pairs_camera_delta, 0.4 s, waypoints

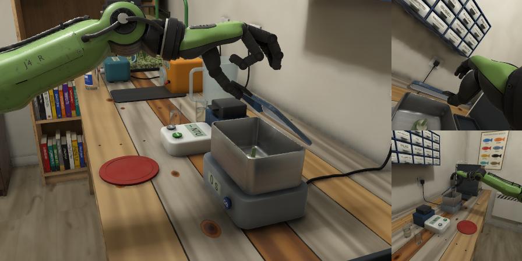R 98 -90 597, 66 68 32, 75 -63 -19, 61, tips 15 8 124, 23 85 125, 6 84 125, -10 40 66. Camera 387, 1 -92 -38

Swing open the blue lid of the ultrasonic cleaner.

position x=+60 y=-42 z=+1 rotation rx=+3.0 ry=+2.3 rz=+4.9 grip=-1 thumb thumb_x=+1 thumb_y=+1 thumb_z=+0 index index_x=+0 index_y=+0 index_z=+0 middle middle_x=+0 middle_y=+0 middle_z=+0 ring ring_x=+0 ring_y=+0 ring_z=+1
